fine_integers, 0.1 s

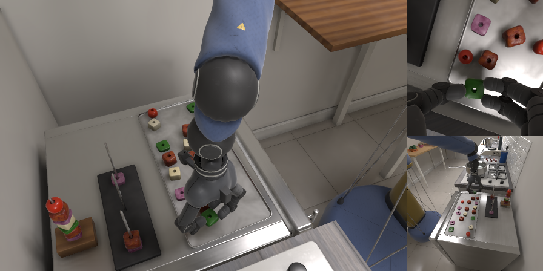R 858 38 906, 0 1 -100, -93 -37 -1, 25, tips 0 -26 159, 15 22 160, -15 21 160. Camera 971 361 1548, -20 -64 -74, -95 31 -1
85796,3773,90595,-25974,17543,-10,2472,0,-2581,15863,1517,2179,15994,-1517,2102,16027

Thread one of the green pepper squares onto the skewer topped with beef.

89104,3686,94637,-25458,18350,-20,1016,0,-2252,15736,1517,1928,15897,-1517,1776,15907
